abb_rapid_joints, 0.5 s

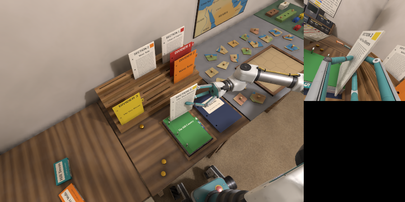R joints 38 57 -51 110 151 -43 -4, 481 2 910, 6 100 -1, 100 -6 5, 0, tips 0 -9 198, 4 3 199, -3 3 198. Torso joints 303. Base. Camera 125 276 1607, 52 -15 -84, -41 -91 -9
MoveAbsJ [37.8,56.5,-51.3,110.2,150.7,-42.7,-4.3], vmax, fine, tool0;
g_MoveTo 0.0;
Set_thumb [0.0,-9.1,197.9];
Set_index [3.7,3.0,199.2];
Set_middle [-3.3,2.7,198.4];
Set_torso [302.8];
Set_base [0.0,0.0,0.0];

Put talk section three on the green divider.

MoveAbsJ [39.6,60.4,-53.2,116.5,144.5,-39.5,24.4], vmax, fine, tool0;
g_MoveTo 41.1;
Set_thumb [0.0,15.4,187.2];
Set_index [-28.7,-16.9,179.6];
Set_middle [27.8,-16.2,180.1];
Set_base [0.1,0.0,0.0];
